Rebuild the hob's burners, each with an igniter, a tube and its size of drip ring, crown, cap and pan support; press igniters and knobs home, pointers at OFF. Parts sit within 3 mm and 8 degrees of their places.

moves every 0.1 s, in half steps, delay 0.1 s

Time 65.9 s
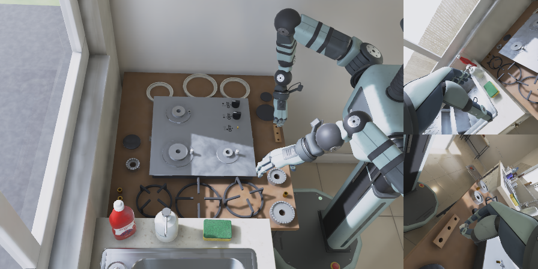C554 R597833508499600500495500400003t513527604i513547606m506537554r492534548e586721532 L566745398500600500600500503081t513510603i518411604m503411605r489410602e633692349

R381482520500546500500r500501499
R373496521500552500500
R375498520500554500500
R378496520500556500500
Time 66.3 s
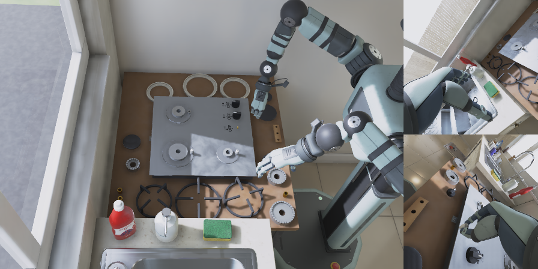C554 R572828512500600500463500407003t513527604i513547606m506538553r492535547e589715533 L565745398500600500600500503081t513510603i518411604m503411605r489410602e633692349

R376496518500558500500
R376496518500556500500
R374498518500556500500
R375498520501554502500
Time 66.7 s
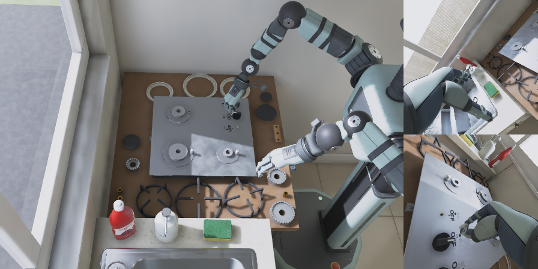C554 R545827516501600500429501430003t513527604i513547606m506538553r492535547e588717532 L566745398500600500600500503081t513510603i518411604m503411605r489410602e633692349

R378498520501548502500
R381498517500542500500
R392500515500536500500
R419506513500524500500
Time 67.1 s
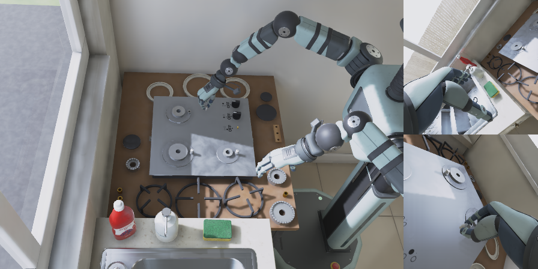C554 R518827521501600500409501460003t513527604i513547606m506538553r492535547e584725528 L565745398500600500600500503081t513510603i518411604m503411605r489410602e633692349

R445512510500512500500
R473514505501506502500
R493512501
R503506500
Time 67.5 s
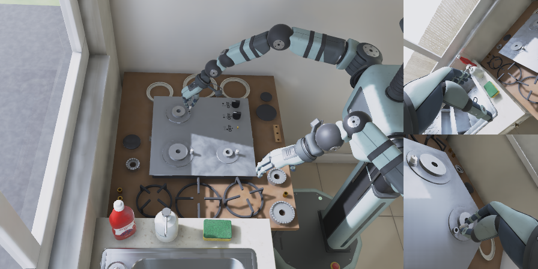C554 R504829523501600500404501471003t513527604i513547606m506538553r492535547e582736526 L565745398500600500600500503081t513510603i518411604m503411605r489410602e633692349

R506504500
hold
R503500500
hold
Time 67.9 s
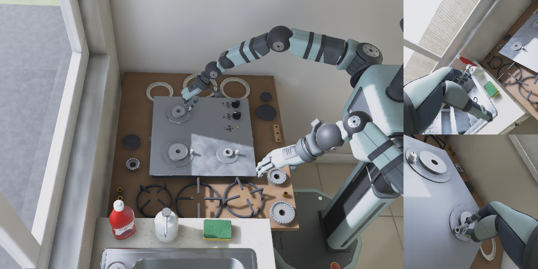C554 R504830523500600500404500471003t513527604i513547606m506538553r492535547e581737525 L566745398500600500600500503081t513510603i518411604m503411605r489410602e633692349

hold
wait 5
R506502500502500499500
R507508502504500499500
R507512502
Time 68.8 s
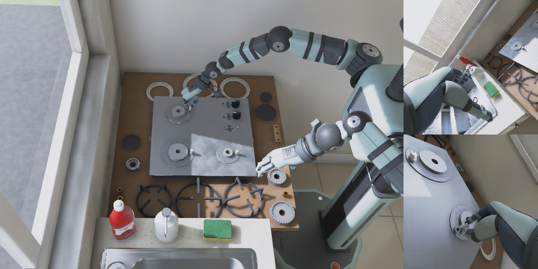C554 R505831523501600501404501471003t513527604i513547606m506538553r492535547e581737525 L565745398500600500600500503081t513510603i518411604m503411605r489410602e633692349

R506508500503500500500
hold
R502500499
hold
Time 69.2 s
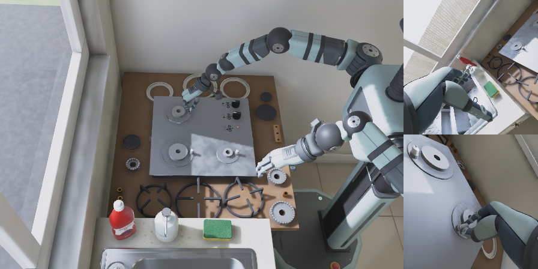C554 R505833523501600503404502471003t513527604i513547606m506538553r492535547e581738525 L565745398500600500600500503081t513510603i518411604m503411605r489410602e633692349

hold
R504498499
hold
hold
hold
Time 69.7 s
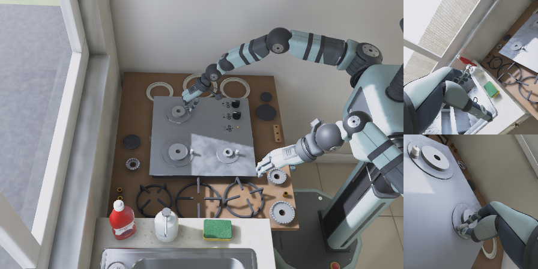C554 R505833523501600503404502471003t513527604i513547606m506538553r492535547e581738525 L565745398500600500600500503081t513510603i518411604m503411605r489410602e633692349

R501500502
R500502503500500497500
R498504501
R498504501
R500504500
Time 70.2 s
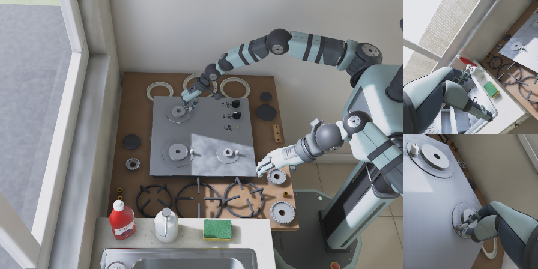C554 R504833523502600503404503471003t513527604i513547606m506538553r492535547e581740524 L565745398500600500600500503081t513510603i518411604m503411605r489410602e633692349

R500502500
R503504500
R506506500
R504504499
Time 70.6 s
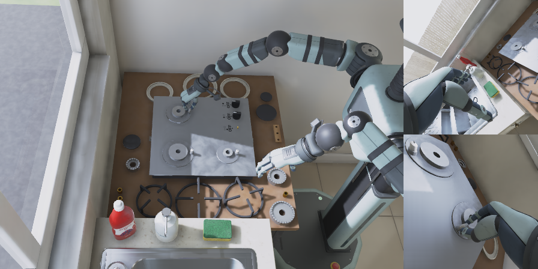C554 R504835524502600503404503471003t513527604i513547606m506538553r492535547e581742524 L565745398500600500600500503081t513510603i518411604m503411605r489410602e633692349

hold
hold
R503498500
R503500500t502514495i502486494
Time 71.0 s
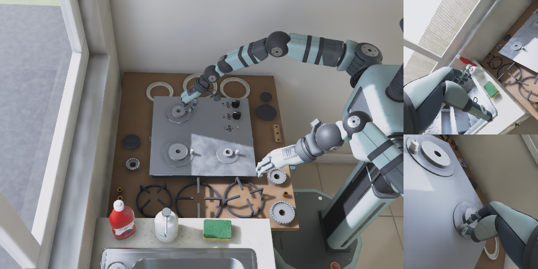C554 R504835523502600503404503471003t513527604i513547606m506538553r492535547e581742524 L565745398500600500600500503081t513510603i518411604m503411605r489410602e633692349

R506506500t503522491i504478490
R506514500t503525489i505475487
R507518502t503525489i505474487r500501500
R510520502i505474486
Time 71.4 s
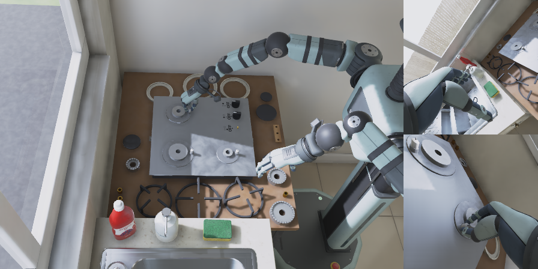C554 R504837523502600503404503471001t513529604i514547606m506538553r492535547e581743524 L565745398500600500600500503081t513510603i518411604m503411605r489410602e633692349

R510522502
R510522502
hold
hold
